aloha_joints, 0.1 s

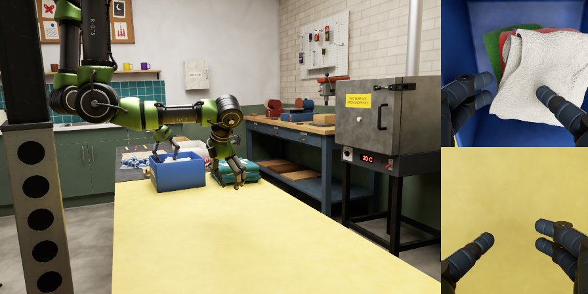R joints 19 -11 101 33 -100 53, 403 -264 942, 24 -5 -97, 28 -95 12, 45, tips 0 -31 146, 12 31 146, -12 30 147. L joints 24 -17 102 36 -53 124, 411 301 928, 10 -2 -99, 95 -30 10, 48, tips 0 33 146, 12 -32 147, -12 -32 147. Torso joints 840. Base. Camera -110 -1109 1227, 49 86 -17, 86 -50 -4
[0.416, -0.298, 1.774, 0.631, -0.920, 2.166, 0.38, 0.000, 0.033, 0.146, 0.012, -0.032, 0.147, -0.012, -0.032, 0.147, 0.330, -0.198, 1.761, 0.585, -1.749, 0.917, 0.35, 0.000, -0.031, 0.146, 0.012, 0.031, 0.146, -0.012, 0.030, 0.147, 0.840, 0.000, 0.000, 0.000]

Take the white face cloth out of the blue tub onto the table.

[0.420, -0.292, 1.744, 0.645, -0.902, 2.144, 0.38, 0.000, 0.033, 0.146, 0.012, -0.032, 0.147, -0.012, -0.032, 0.147, 0.330, -0.198, 1.761, 0.585, -1.749, 0.917, 0.36, 0.000, -0.032, 0.146, 0.012, 0.031, 0.146, -0.012, 0.031, 0.147, 0.840, 0.000, 0.000, 0.000]
